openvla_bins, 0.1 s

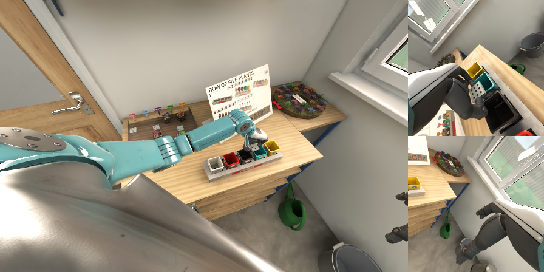R 429 177 322, 0 62 78, 77 -50 40, 96, tips 15 -12 123, 21 106 124, 4 106 125. L 227 53 680, 0 62 79, -95 25 -20, 19, tips 17 -23 106, 17 -69 108, 6 -45 64. Base. Head 32 52. Camera 655, 0 -62 -78

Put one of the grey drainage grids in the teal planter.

128 128 128 128 128 128 255 128 128 128 128 128 128 128 128 128 134 129 129 128 128 128 40 128 128 128 128 128 128 128 128 128 128 128 128 128 128
